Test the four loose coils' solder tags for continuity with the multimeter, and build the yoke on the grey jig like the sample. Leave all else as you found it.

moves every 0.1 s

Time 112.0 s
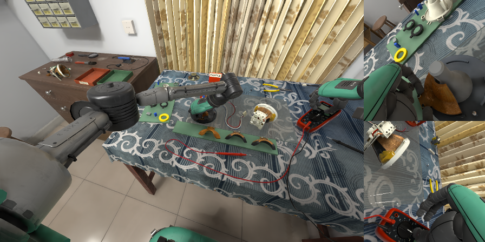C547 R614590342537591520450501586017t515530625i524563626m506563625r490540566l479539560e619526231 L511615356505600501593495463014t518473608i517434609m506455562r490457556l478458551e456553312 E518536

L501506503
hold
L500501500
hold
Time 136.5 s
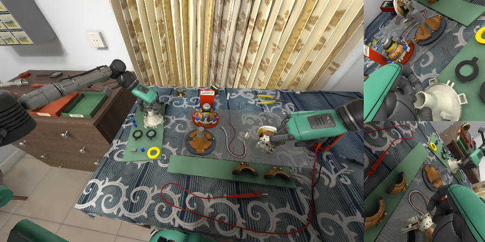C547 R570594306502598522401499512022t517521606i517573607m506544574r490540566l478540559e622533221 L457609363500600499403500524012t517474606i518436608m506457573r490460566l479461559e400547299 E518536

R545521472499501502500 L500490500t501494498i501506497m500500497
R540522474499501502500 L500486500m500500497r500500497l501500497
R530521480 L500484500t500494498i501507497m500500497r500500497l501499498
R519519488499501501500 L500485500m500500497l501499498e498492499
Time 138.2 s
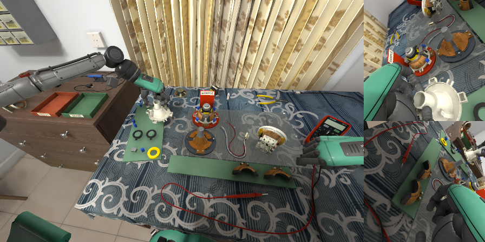C547 R586605297499598521401496513022t517521606i517573607m506544574r490540566l478540559e623538207 L469593355500600500400500493012t517472607i517435608m506455562r490457556l478458551e392540293 E518536

L529485481500481500500
L530487480500481500500
L530488481500481500500e499492500
Re500498502 L531489481501480500500
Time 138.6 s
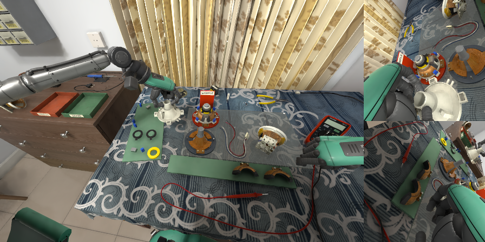C547 R586605297499598521401496513022t517521606i517573607m506544574r490540566l478540559e623538207 L480587348499600500405499468012t517472607i517435608m506455562r490457555l478458551e391538292 E518536

L531490480501480500500
R500499500 L531492480500480499500
L530494480500481499500
L531496481500481500500
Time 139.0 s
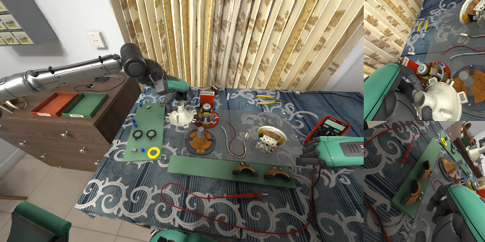C547 R586605297499598521401496513022t517521606i517573607m506544574r490540566l478540559e623537208 L493584340499600501417500444012t517472607i517435608m506455562r490457555l478458551e394536295 E518536

L531499480500480500500
L531504480500480500500
L530508481500481500500
L523515486500486500500
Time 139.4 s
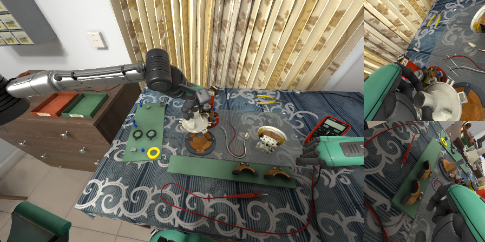C547 R586605297499598521401496513022t517521606i517573607m506544574r490540566l478540559e623537208 L505585333498600501435499424012t517472607i517435608m506455562r490457555l478458551e404536303 E518536

L514521491500491500500e519505511
L506523496
L502519498
L499511500
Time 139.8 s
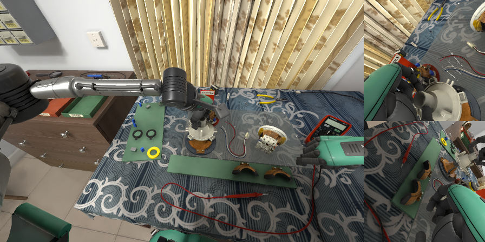C547 R586605297499598521401496513022t517521606i517573607m506544574r490540566l478540559e623537207 L508592330498600501441499419012t517472607i517435608m506455562r490457555l478458551e409538306 E518536

L499504500
hold
hold
L500504499500499501500t499495497
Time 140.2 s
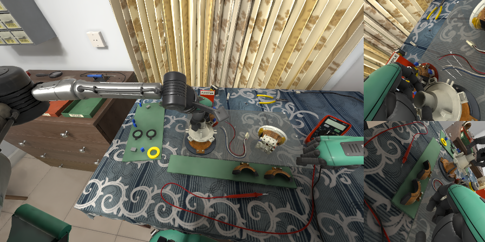C547 R586605297499598521401496513022t517521606i517573607m506544574r490540566l478540559e623537207 L508594330498600501441499419012t517472607i517435608m506455562r490457555l478458551e409539306 E518536

L499508499
L499511499500499501500
L499511500
L500511500
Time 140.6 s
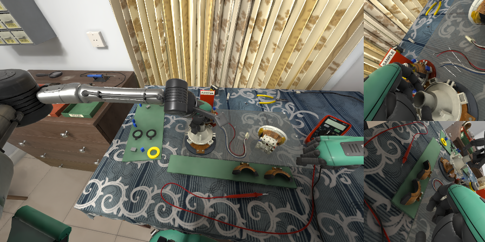C547 R586605297499598521401496513022t517521606i517573607m506544574r490540566l478540559e623537207 L508599330497600501442499419012t517472606i517435608m506455562r490457555l478458551e410540306 E518536

L500510500
L500510500
L500509500
L500506500
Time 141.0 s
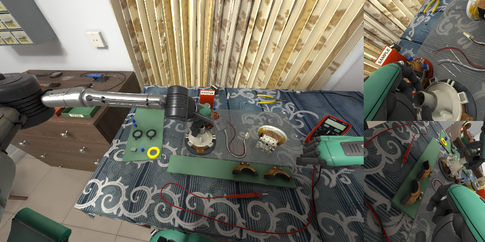C547 R586605297499598521401496513022t517521606i517573607m506544574r490540566l478540559e623537207 L508603330497600501442499419012t517472606i517435608m506455562r490457555l478458551e410542306 E518536

hold
hold
hold
L500502499502499500500
L500504498503499500500
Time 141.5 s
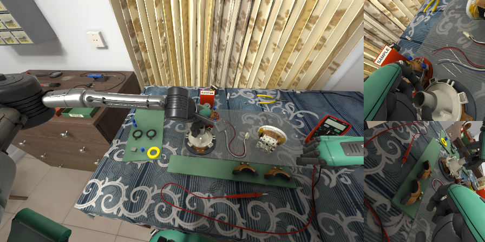C547 R586605297499598521401496513022t517521606i517573607m506544574r490540566l478540559e623537207 L508603330497600501442499419012t517472606i517435608m506455562r490457555l478458551e410543306 E518536

L500506498503499500500
L500506499
L500507500
L500506500
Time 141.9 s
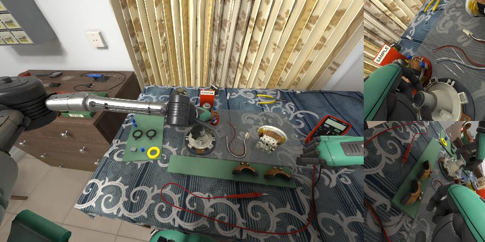C547 R586605297499598521401496513022t517521606i517573607m506544574r490540566l478540559e623537207 L508605330497600504443502418012t517472606i517435608m506455562r490457555l478458551e411544306 E518536

L500504500
hold
hold
Lt500498499i501504499
Lt500501500i500501500
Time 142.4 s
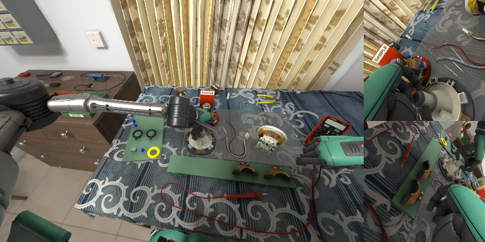C547 R586605297499598521401496513022t517521606i517573607m506544574r490540566l478540559e623537207 L508607330497600504443502418012t517472606i517435608m506455562r490457555l478458551e411545307 E518536

Li500499500
Lt500502500i500498500
Lt500502500i500498500
Lt500503500i500497500
Lt499507500i499492499m500500502r500502504l500502503
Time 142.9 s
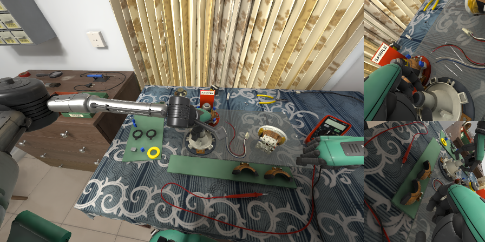C547 R586605297499598521401496513022t517521606i517573607m506544574r490540566l478540559e623537207 L508607330497600504443501418017t517475607i517432608m506455562r490457555l478458551e411545306 E518536

Li499493499m500502508l500501503
Lt500504500m500503510r500502507l501502506
Lm500501512r500500504l501501504
L500499499m500499510r500500504l500500503
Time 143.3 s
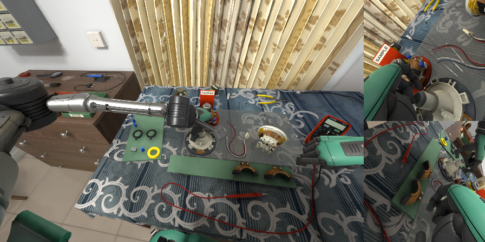C547 R586605297499598521401496513022t517521606i517573607m506544574r490540566l478540559e623537207 L508606330497600504443502418025t516481607i516425607m506458568r490459561l478460556e411545307 E518536

L500496500m500498510l500500502e500495500
L500490500m499498509r500500502e499492500
L500483500m499497507r500500502e499490500
L500480500m500499500l501500501
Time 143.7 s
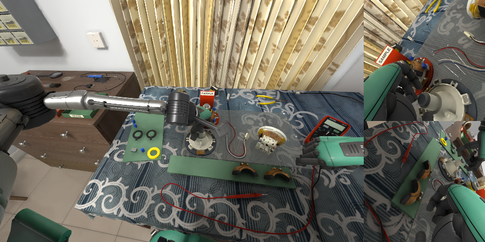C547 R586605297499598521401496513022t517521606i517573607m506544574r490540566l478540559e623537208 L508604330497600504443501418026t516481607i516425607m506456579r490459564l478460558e411543307 E518536

L500481500m500501495r500501501
L500486500
hold
Ll500501501
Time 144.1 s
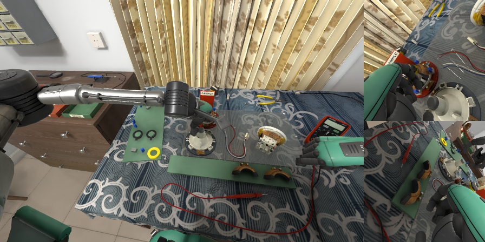C547 R586605297499598521401496513022t517521606i517573607m506544574r490540566l478540559e623537208 L508597330497600504443502418025t516481607i516425607m506457575r490460566l479460559e410540307 E518536

hold
hold
L506502495500505500500t500498500i500502500m500500499
L513504490501511501500t500493498i501507498m501500497r500500498l501499498
L519507485502516502500t500497499i500503499m500500499r501500500l501500500
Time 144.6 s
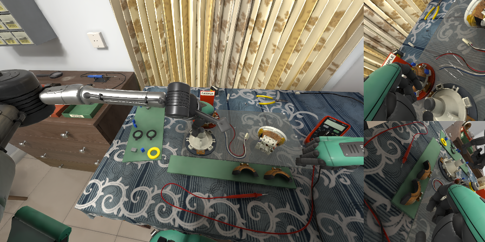C547 R586605297499598521401496513022t517521606i517573607m506544574r490540566l478540559e623537208 L511598328496600505438501422022t516479606i517428607m506457574r490460565l479461559e412541307 E518536

L521507484502518502500t500501500i500499500m500500501r500500501
L522508483502520501500i499497501r500500501l500500501
L522508483502520501500e513500506
L522508482503519501500
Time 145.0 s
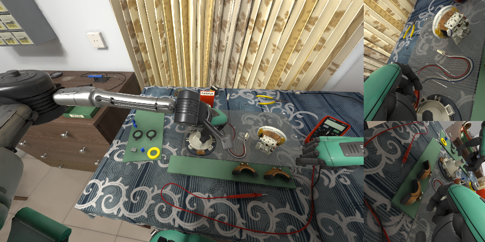C547 R586605297499598521401496513022t517521606i517573607m506544574r490540566l478540559e623537208 L519601322496600509419502441022t516479606i517427607m506457574r490460566l479461560e417542309 E518536

L522507483503519501500
L522507483503519501500
L521508483502519501500
L521508482502519500500
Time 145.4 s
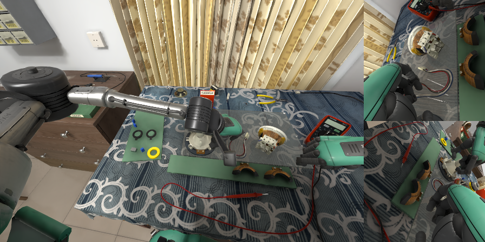C547 R586605297499598521401496513022t517521606i517573607m506544574r490540566l478540559e623537207 L528604315497599513407502464023t516479606i517427607m506457575r490460566l479461560e423542312 E518536

L521508482502520500500
L522508483503519500500e519499504
L522508483503519500500e521497504
L522508483503519500500
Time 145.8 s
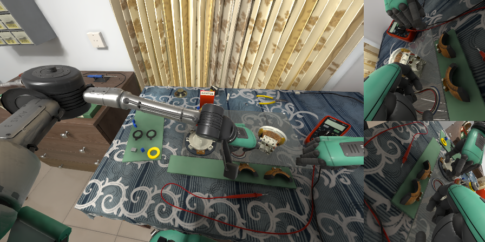C547 R586605297499598521401496513022t517521606i517573607m506544574r490540566l478540559e623537208 L537608309501598517401502490023t516479606i517427607m506457575r490460566l479461560e431543313 E518536

L520509484502519500500
L515511488502514500500
L509513493501508500500
L503510496
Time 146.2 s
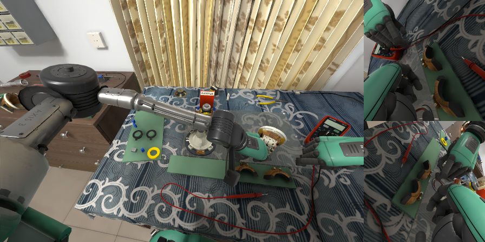C547 R586605297499598521401496513022t517521606i517573607m506544574r490540566l478540559e623537208 L543612304504598519401502510023t516480606i517427607m506457575r490460566l479461560e437544314 E518536

L501504498500501499500
hold
L500499500
hold
L499502500
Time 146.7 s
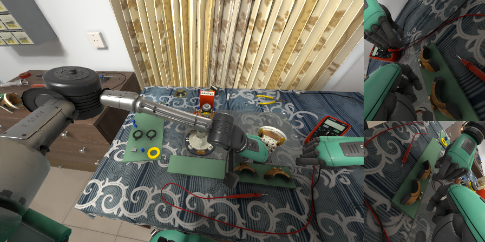C547 R586605297499598521401496513022t517521606i517573607m506544574r490540566l478540559e623537208 L544613303505598519401503511023t516480606i517427607m506457575r490460566l479461560e437544314 E518536

L499507499
L499512499
L499513499
L499511500
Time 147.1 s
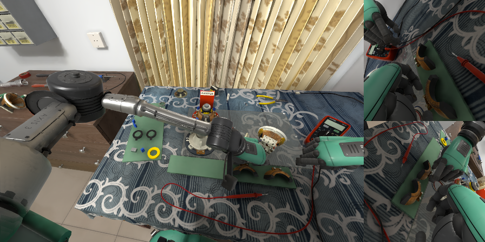C547 R586605297499598521401496513022t517521606i517573607m506544574r490540566l478540559e623537208 L543617303505598519401503511023t516480606i517427607m506457575r490460566l479461560e437547314 E518536

L500510500
L500507500
hold
hold
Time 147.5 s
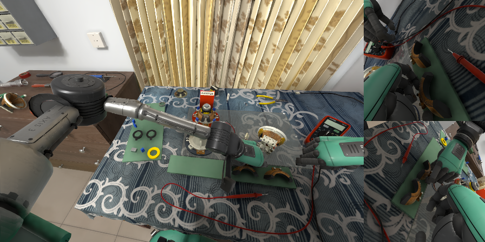C547 R586605297499598521401496513022t517521606i517573607m506544574r490540566l478540559e623537208 L543620303505598519401503511023t516480606i517427607m506457575r490460566l479461560e438549314 E518536

Lt500497500i500502500
Lt501495500i501505500
hold
Li501505500
Lt500498500i500505500
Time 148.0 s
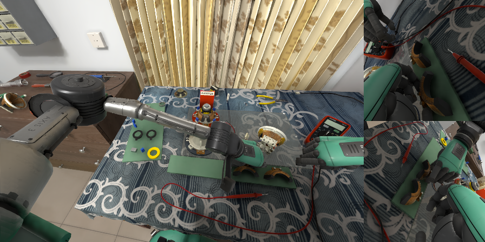C547 R586605297499598521401496513022t517521606i517573607m506544574r490540566l478540559e623537208 L543620303505598519401503511016t517475606i517432607m506457575r490460566l479461560e438549314 E518536

Lt500501500i499500500
Lt500495498i501506497m500500498r500500499l500500499
Lt501490496i502511494m500500497r500500497l501500497
Lt501488496i502512495m500500497
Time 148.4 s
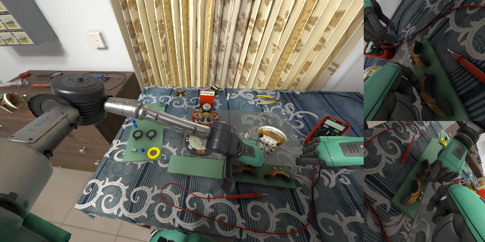C547 R586605297499598521401496513022t517521606i517573607m506544574r490540566l478540559e623537208 L543620303505598519401503511012t517473605i518435606m506457572r490460564l479461558e438549314 E518536

Lt501489497i502512496m500500497r500500497l501500497
Lt501488496m500500497r500500497l501500497
Lt501487496i502513495m500500497r500500497
Lt502487495m500500497r500500497l500500498
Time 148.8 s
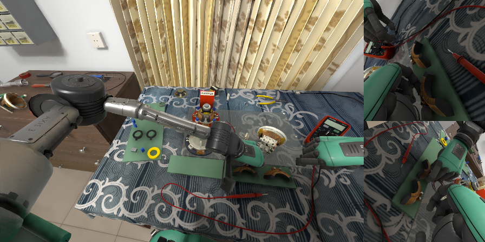C547 R586605297499598521401496513022t517521606i517573607m506544574r490540566l478540559e623537208 L543620303505598519401503511011t517472606i518435607m506457568r490460561l480461555e438549314 E518536

Lt502487494i503514493m500500497r500499497l500500498
Lt502486494i503515493m500500497
L500497500m500500497r500499498l500499498
L500493500t501485494i502516492
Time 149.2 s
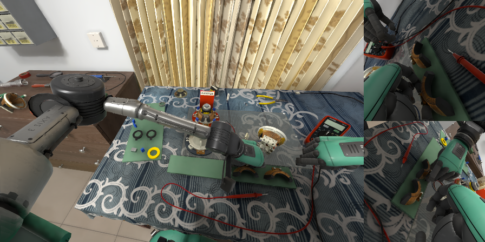C547 R586605297499598521401496513022t517521606i517573607m506544574r490540566l478540559e623537208 L543619303505598519401503511011t517472606i518435607m506457565r490459558l479460552e438549314 E518536

L500487500m500499498r499499498
L500485500t501484493i503517492l500499499
L500490499t502484492i503517491m500499499r500499499
L500496499t502482491i504518490r500498499l500499499
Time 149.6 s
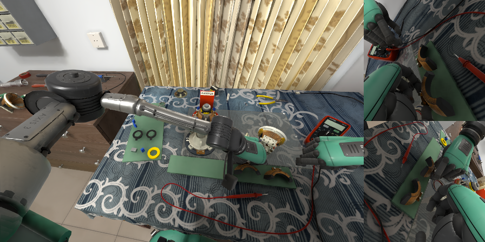C547 R586605297499598521401496513022t517521606i517573607m506544574r490540566l478540559e623537208 L543615303505598520401503511011t517472606i517435607m506455563r490458556l478459551e437546314 E518536

Lt503479489i505521488
Lt503477488i505523486
Lt503475487i505524485
R496500500 L497495502500497500500
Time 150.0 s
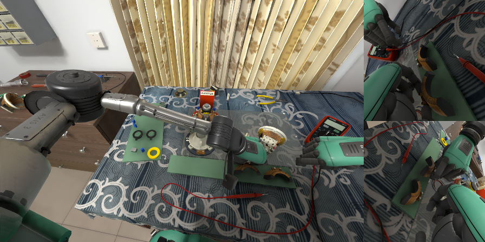C547 R586605297499598521401496513022t517521606i517573607m506544574r490540566l478540559e623537208 L543615303505598519401503511011t517471606i518436607m506455563r490457556l478459551e437546314 E518536

R490501501 L493489504500491500500e494494500
R480503503 L488482507499486500500
R470505505500499500500 L485478508499482500500
R464506505 L484478510499480500500
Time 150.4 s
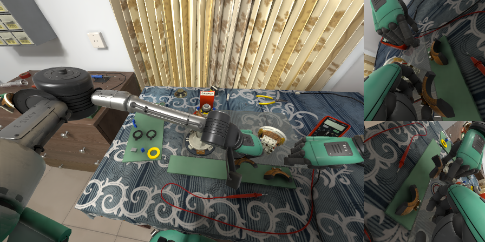C547 R577607298499598521401496513022t517521606i517573607m506544574r490540566l478540559e623538210 L538608306501598519400503490011t517471606i518436607m506455563r490457556l478459551e433544314 E518536

R463507506 L483478510500479500500
R471508504 L482480511500479501500
R483511502e499499512 L481482511499479501500
R494510500 L480485511499479500500
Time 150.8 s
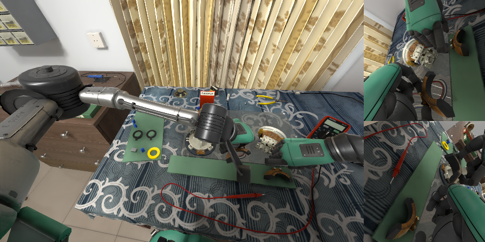C547 R567611299499598521401496513022t517521606i517573607m506544574r490540566l478540559e623538216 L531601310495598518407502462011t517471606i518436607m506455563r490457556l478459551e429543313 E518536

L479486512499479500500
L478489513500480500500e489494498
L477491514500480500500e489493498
L475493515500480500500
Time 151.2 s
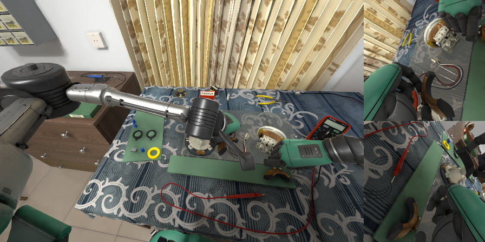C547 R567612299499598521401496513022t517521606i517573607m506544574r490540566l478540559e623538217 L522597315491598515422503438011t517471606i518436607m506455563r490457556l478459551e424541312 E518536

L475494515499479500500
L475494515499479500500
L474495515499479500500
L474495515500480500500
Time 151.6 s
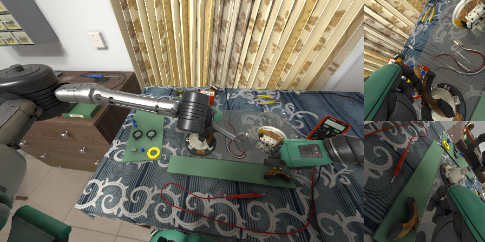C547 R567612299499598521401496513022t517521606i517573607m506544574r490540566l478540559e623538217 L511595321488599511443502418011t517471606i518436607m506455563r490457556l478459551e419540310 E518536

L474495515500480500500e491496497
L475496515500479500500
L475495516500479500500
L475500515499480500500t504475485
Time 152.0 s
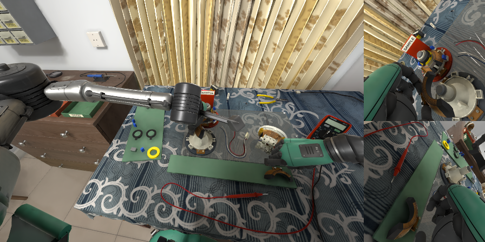C547 R567611299499598521401496513022t517521606i517573607m506544574r490540566l478540559e623538217 L501592327485599507468502405011t517471606i518436607m506455563r490457556l478459551e415539309 E518536

L475508514499481500500
L480521511500484500500
L489534507500491500500e500513498
L496538502e503513499
